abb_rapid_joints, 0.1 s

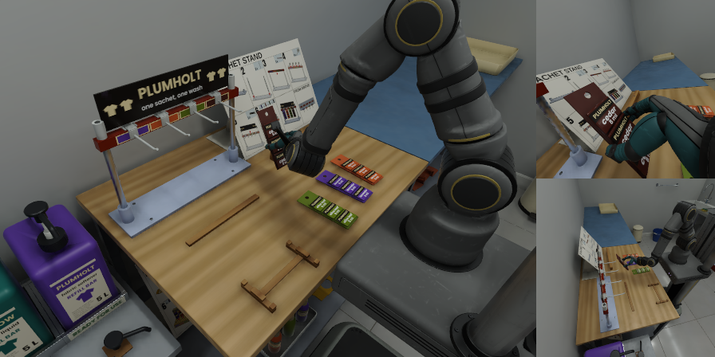R joints -15 28 1 133 68 -58 51, 499 -28 154, 86 -1 -51, -2 -100 0, 54, tips 13 10 105, 18 79 107, 3 76 105. Torso joints 587. Base. Camera 35 549 628, 50 -60 -63, -74 -67 4
MoveAbsJ [-15.0,27.8,1.4,133.3,67.8,-57.5,50.8], vmax, fine, tool0;
g_MoveTo 54.3;
Set_thumb [12.8,10.3,104.5];
Set_index [18.3,78.6,107.2];
Set_middle [3.4,75.9,105.0];
Set_torso [586.7];
Set_base [0.0,0.0,0.0];

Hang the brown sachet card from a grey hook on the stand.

MoveAbsJ [-19.4,35.2,2.7,132.0,63.9,-70.7,66.6], vmax, fine, tool0;
g_MoveTo 39.3;
Set_thumb [12.5,20.1,103.6];
Set_index [18.4,78.2,107.2];
Set_middle [3.9,66.8,104.1];
Set_base [0.0,0.1,0.0];
